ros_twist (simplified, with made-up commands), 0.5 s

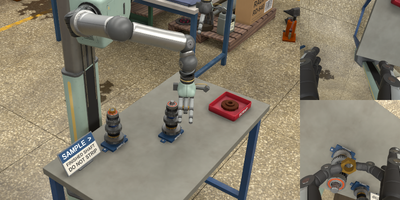R 596 -240 997, 0 0 -100, 35 -94 0, 22, tips 0 -23 128, 23 89 140, 0 17 130, -23 80 145. L 452 402 1106, -1 0 -100, 0 -100 0, 126, tips 0 76 145, 23 -74 147, 0 -74 147, -23 -74 147. Base. Camera 1087 -1655 2048, -35 75 -56, 91 43 0

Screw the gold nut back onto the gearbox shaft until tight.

right_twist: {linear: {x: -0.104, y: 0.023, z: 0.108}, angular: {x: 0.01, y: 0.01, z: 0.70}}
right_gripper: {position: 0.008}
right_thumb: {thumb_x: 0.000, thumb_y: 0.000, thumb_z: 0.000}
right_index: {index_x: 0.000, index_y: 0.000, index_z: 0.000}
right_middle: {middle_x: 0.000, middle_y: 0.000, middle_z: 0.000}
right_ring: {ring_x: 0.000, ring_y: 0.000, ring_z: 0.000}
left_twist: {linear: {x: 0.000, y: 0.000, z: 0.000}, angular: {x: 0.00, y: 0.00, z: 0.00}}
left_gripper: {position: 0.126}
left_thumb: {thumb_x: 0.000, thumb_y: 0.000, thumb_z: 0.000}
left_index: {index_x: 0.000, index_y: 0.000, index_z: 0.000}
left_middle: {middle_x: 0.000, middle_y: 0.000, middle_z: 0.000}
left_ring: {ring_x: 0.000, ring_y: 0.000, ring_z: 0.000}
cmd_vel: {linear: {x: 0.000, y: 0.000}, angular: {z: 0.000}}
